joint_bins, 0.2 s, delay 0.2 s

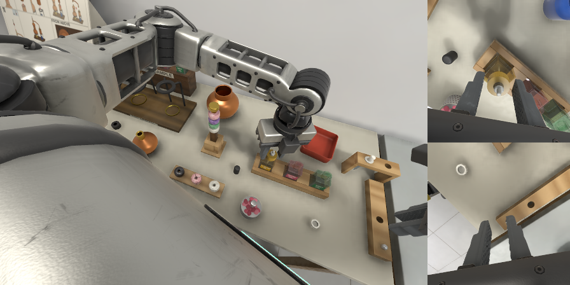R joints 72 58 -79 126 -100 92 -13, 350 -209 143, 0 0 -100, 98 -18 0, 22. L joints 75 27 -92 108 -105 86 124, 374 55 90, 0 0 -100, 66 -75 0, 39. Torso joints 391. Base. Head 37 57. Camera 96 42 501, 43 33 -84, 60 -80 0

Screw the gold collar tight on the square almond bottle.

128 128 128 128 128 128 128 51 126 128 130 128 127 130 153 90 128 128 128 128 128 128
